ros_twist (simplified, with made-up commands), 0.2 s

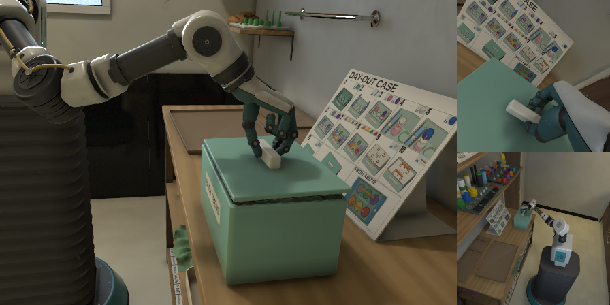R 533 -615 953, 6 -2 -100, 100 -7 6, 16, tips 15 30 124, 24 60 126, 6 61 126, -10 43 56, -22 42 51. Base. Camera 283 -1245 1186, 26 91 -34, 97 -26 4

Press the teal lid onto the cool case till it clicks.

twist: {linear: {x: -0.008, y: -0.001, z: -0.009}, angular: {x: 0.08, y: -0.03, z: 0.00}}
gripper: {position: 0.001}
thumb: {thumb_x: 0.000, thumb_y: 0.000, thumb_z: 0.000}
index: {index_x: 0.000, index_y: 0.000, index_z: 0.000}
middle: {middle_x: 0.000, middle_y: 0.000, middle_z: 0.000}
ring: {ring_x: 0.000, ring_y: 0.000, ring_z: 0.000}
little: {little_x: 0.000, little_y: 0.000, little_z: 0.000}
cmd_vel: {linear: {x: 0.000, y: 0.000}, angular: {z: 0.00}}
